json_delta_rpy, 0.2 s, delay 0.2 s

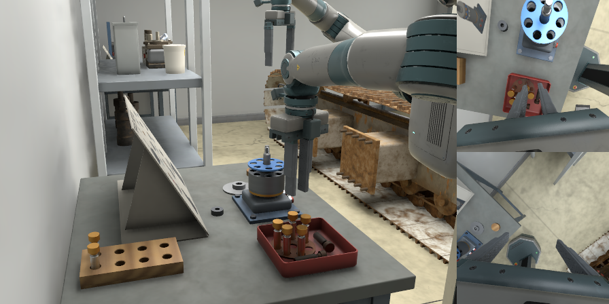R 441 -459 332, 0 0 -100, -64 -77 0, 128. L 506 177 118, 0 0 -100, -84 -55 0, 27. Base. Camera 703 1032 470, -5 -95 -30, -100 6 -1

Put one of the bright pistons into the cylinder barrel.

{"right": {"position": {"x": -0.1, "y": 0.3, "z": 0.2}}, "left": {"position": {"x": -1.3, "y": 4.1, "z": -1.3}, "rotation": {"roll": -0.1, "pitch": 0.0, "yaw": -0.2}}}
